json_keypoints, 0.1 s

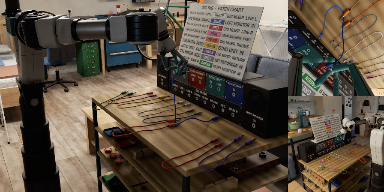R 619 -217 173, 39 -5 -92, -25 95 -16, 28, tips 0 -10 175, -38 -22 122, -7 5 173. Base. Camera -212 -1421 569, 45 84 -31, 88 -48 -2
{"arm": {"points": [572.8, -211.0, 283.9, 625.2, -240.3, 177.3, 612.9, -194.0, 169.5], "thumb": [0.0, -9.8, 174.7], "index": [-37.7, -21.9, 122.3], "middle": [-7.1, 4.6, 173.4]}, "base": [0.0, 0.0, 0.000]}

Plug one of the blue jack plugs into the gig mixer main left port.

{"arm": {"points": [570.4, -140.1, 269.2, 623.3, -166.0, 162.2, 610.3, -123.1, 155.0], "thumb": [0.0, -8.8, 173.9], "index": [-37.3, -21.8, 122.9], "middle": [-5.2, 2.4, 172.0]}, "base": [0.1, 0.1, 0.000]}
